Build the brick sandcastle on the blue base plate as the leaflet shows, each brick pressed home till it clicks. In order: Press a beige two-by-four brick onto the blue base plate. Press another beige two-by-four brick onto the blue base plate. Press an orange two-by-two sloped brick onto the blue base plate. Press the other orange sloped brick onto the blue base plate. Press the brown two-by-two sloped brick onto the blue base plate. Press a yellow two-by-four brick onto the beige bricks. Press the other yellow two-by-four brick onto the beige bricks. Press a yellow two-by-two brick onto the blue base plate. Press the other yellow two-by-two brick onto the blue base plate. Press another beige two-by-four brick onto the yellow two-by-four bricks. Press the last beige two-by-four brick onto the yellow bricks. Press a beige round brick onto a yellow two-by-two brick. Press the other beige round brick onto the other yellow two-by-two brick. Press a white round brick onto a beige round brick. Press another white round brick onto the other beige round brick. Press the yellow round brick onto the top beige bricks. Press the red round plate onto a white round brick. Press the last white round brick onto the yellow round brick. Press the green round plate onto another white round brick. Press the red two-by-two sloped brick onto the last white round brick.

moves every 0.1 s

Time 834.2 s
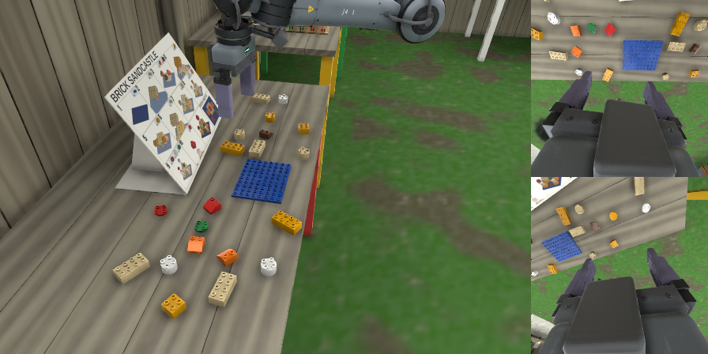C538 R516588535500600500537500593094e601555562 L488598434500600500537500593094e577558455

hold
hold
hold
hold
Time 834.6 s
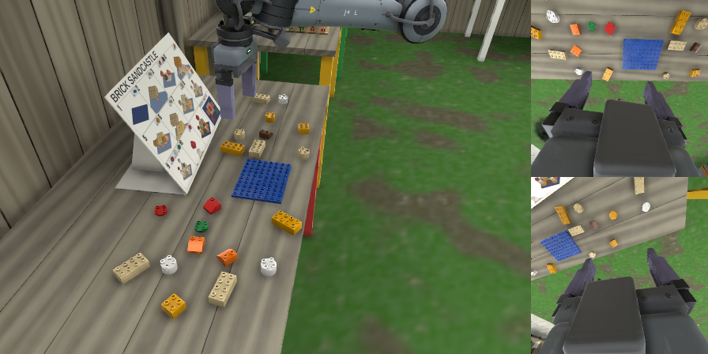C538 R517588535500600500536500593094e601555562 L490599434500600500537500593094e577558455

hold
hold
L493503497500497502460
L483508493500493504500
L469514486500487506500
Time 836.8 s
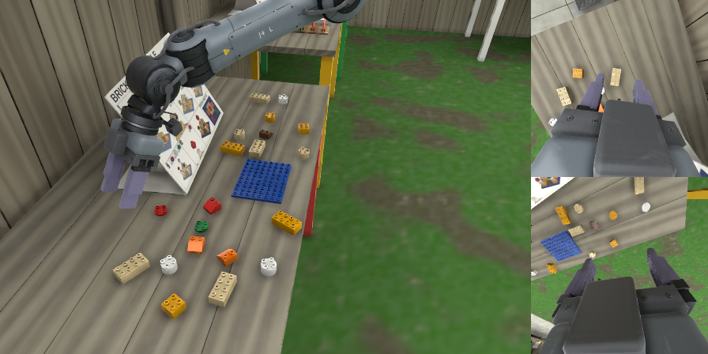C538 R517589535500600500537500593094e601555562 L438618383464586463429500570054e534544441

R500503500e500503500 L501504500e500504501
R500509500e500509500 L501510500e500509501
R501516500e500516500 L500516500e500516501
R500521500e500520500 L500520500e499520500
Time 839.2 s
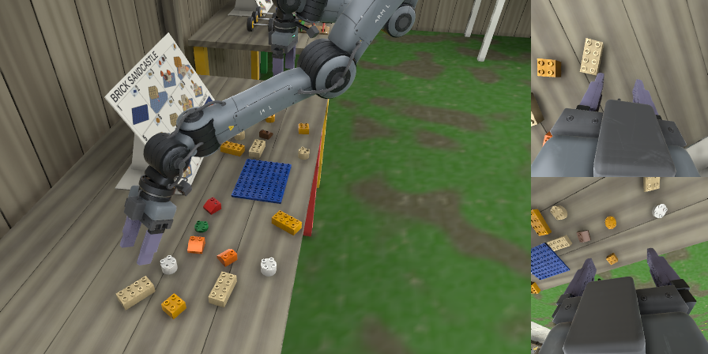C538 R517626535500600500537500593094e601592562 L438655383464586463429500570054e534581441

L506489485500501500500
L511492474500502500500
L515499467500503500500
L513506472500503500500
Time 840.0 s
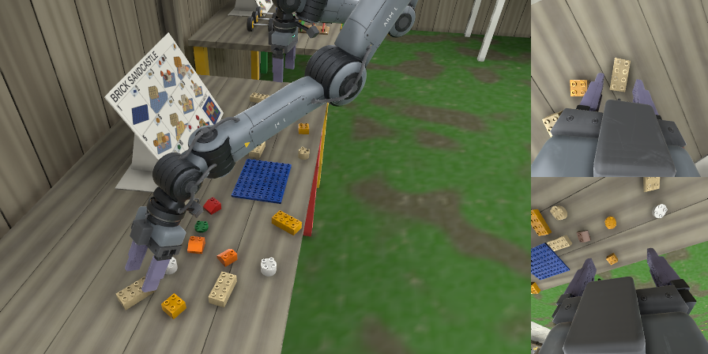C538 R517626535500600500537500593094e601592562 L444656368462586465432499573054e538582434

hold
hold
L499503500
L498507499
L498512498
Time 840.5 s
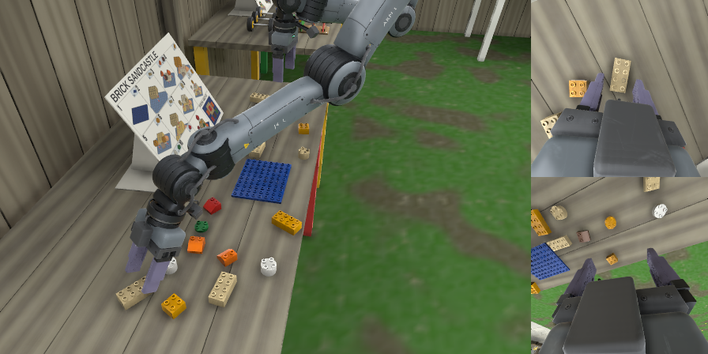C538 R517626535500600500536500593094e601592562 L444657368462586465432500573054e537581434

L497516497
L497514498
L498508499
hold
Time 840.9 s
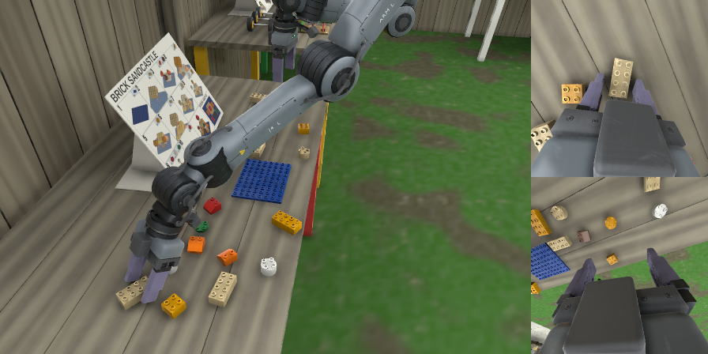C538 R517626534500600500536500593094e601592562 L443663367462585465432500573054e533578431

L500501500
L500501500500500499460
L500500500500500500460
L500500500500500500460
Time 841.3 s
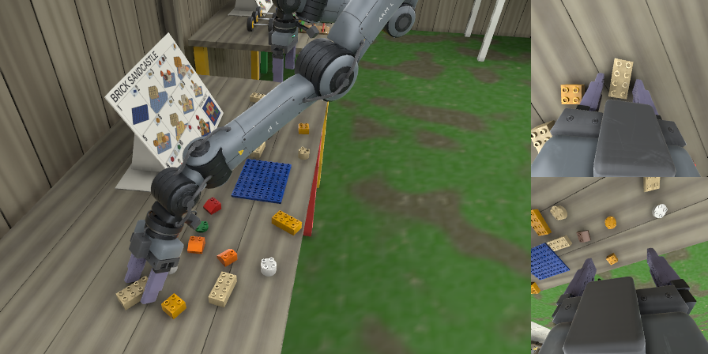C538 R517626534500600500537500593094e601592562 L443663367462585465432500573054e533578430

hold
hold
L500500500500500500461
L500500500
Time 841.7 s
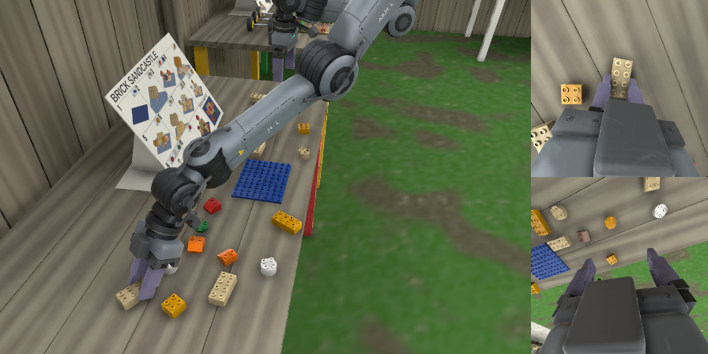C538 R517626534500600500537500593094e601592562 L443663367462586465432500573031e532578430

hold
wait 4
L500490500
L500479500
L501473501
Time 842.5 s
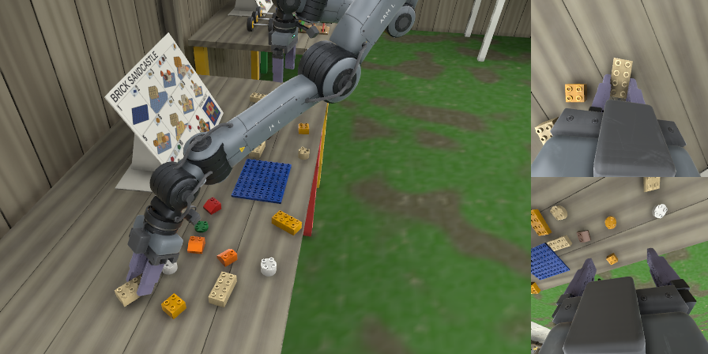C538 R517626535500600500536500593094e601592562 L443658367462586465432500573031e535580432

L503474503
L510484511
L519496521
L529501532
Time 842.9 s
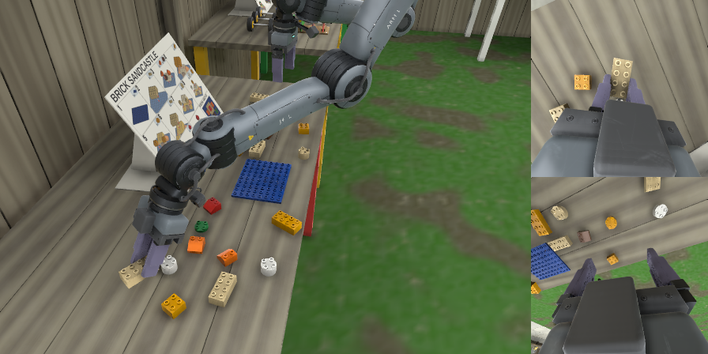C538 R517626534500600500536500593094e601592562 L446651370462586465432500573031e543586438

L535502540
L538502543
L538501543
L538500542
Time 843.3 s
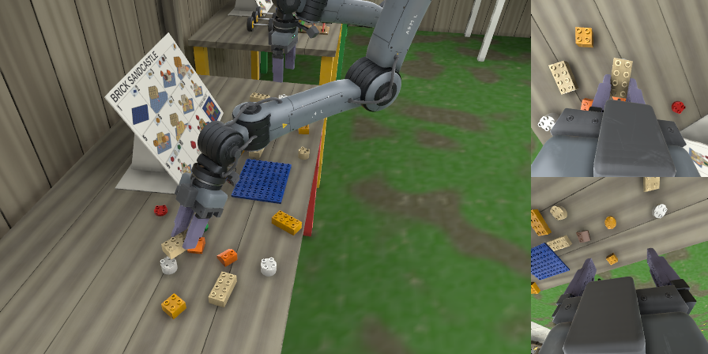C538 R517626535500600500537500593094e601592562 L464651390462586465432500573031e563594451

L538501542
L538502543
L537503542
L533512537
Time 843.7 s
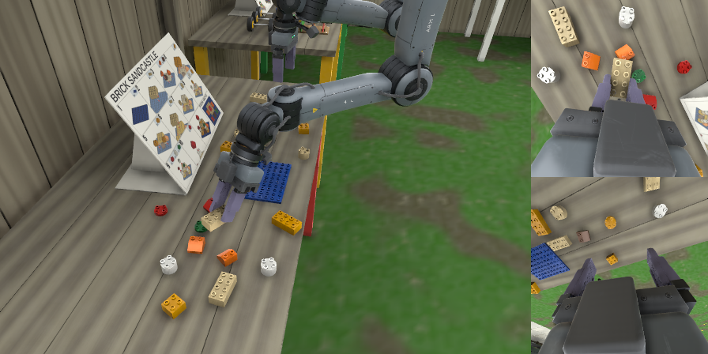C538 R517626535500600500537500593094e601592562 L481651409462586465432500573031e584595461

L526521529e528496513
L516525518e519498501
L507524508e508499498
L502515502
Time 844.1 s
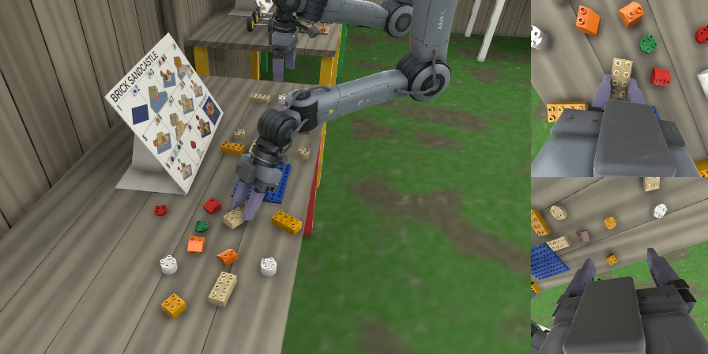C538 R517626535500600500537500593094e601592562 L489660417462586465432500573031e592594463

L500507501
hold
L500501500500500500511
hold
hold
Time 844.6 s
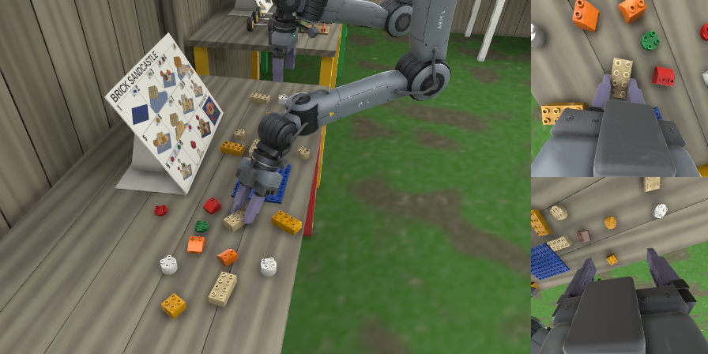C538 R517626534500600500537500593094e601592562 L489663418462586465432500573031e592594464

hold
hold
R500500500
hold
hold
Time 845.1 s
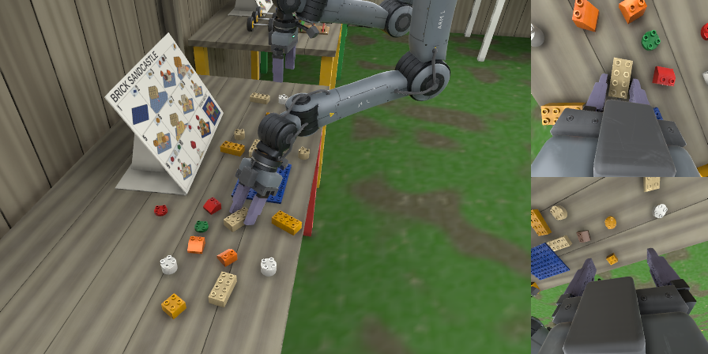C538 R517626535500600500536500593094e601592562 L489663418462586465432500573042e592594464

L499491499505500495506
L499482499510500489500
L496483497517500481500
L497490497523500476500
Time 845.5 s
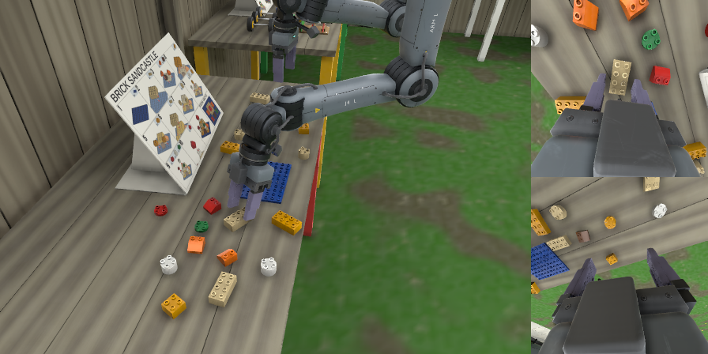C538 R517626535500600500537500593094e601592562 L489658417482597483432500573048e584595458

L497495497520500479500
L499500499514500485500
L501503501507500493500
L501503501502500498500
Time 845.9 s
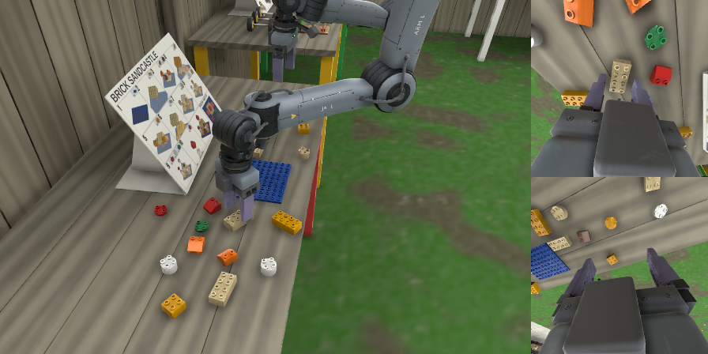C538 R517626534500600500536500593094e601592562 L488658417500600500432500573048e570595451

hold
hold
hold
L500503500500499500500
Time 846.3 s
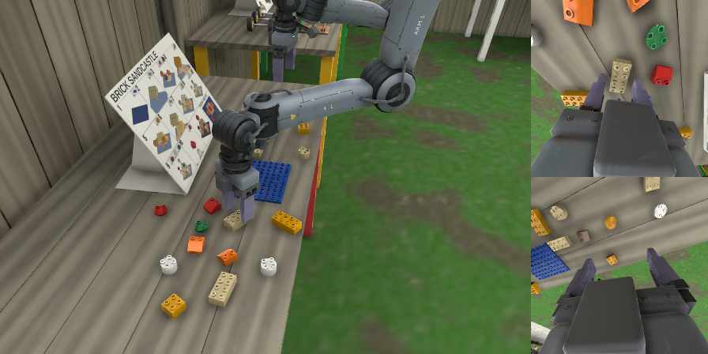C538 R517626534500600500536500593094e601592562 L488658417500600500432500573048e569595451

L500506500
L500509501500499500500
L500511500500499500460
L500509500500500500460
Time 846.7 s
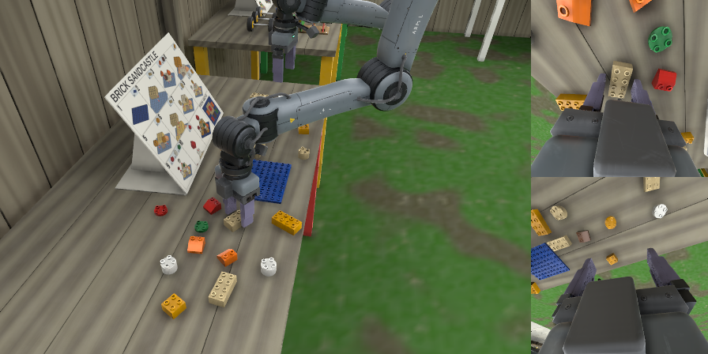C538 R517626535500600500537500593094e601592562 L488662417500600500431500572048e568595453

L500505500500500500460
L500503500
L500502500500500500464
hold
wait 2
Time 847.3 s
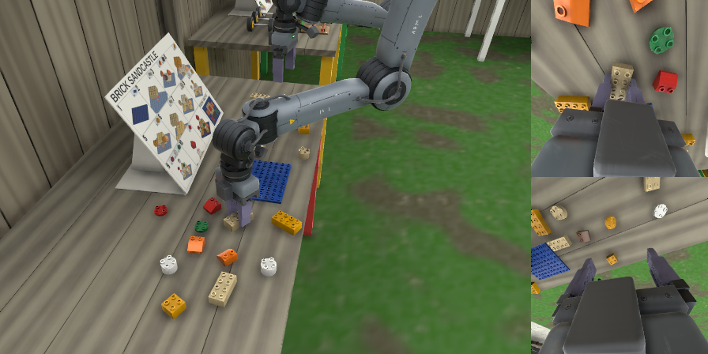C538 R517626534500600500537500593094e601592562 L488663417500600500431500572031e568595453

hold
L501491504500499500500
L502480510500496500500
L503475525500489500500
